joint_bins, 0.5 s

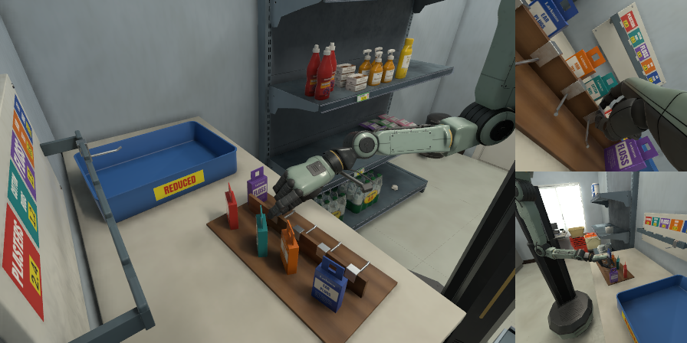R joints -40 -11 100 28 -28 -55, 438 370 55, 49 26 -83, 24 88 41, 0, tips 25 64 142, 27 103 150, 7 42 92, -13 40 81. Torso joints 784. Camera 178 892 552, 45 -70 -54, -84 -54 -1

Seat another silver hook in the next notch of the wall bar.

129 129 122 136 131 121 0 128 131 126 129 123 128 128 128 128 128 128 128 128
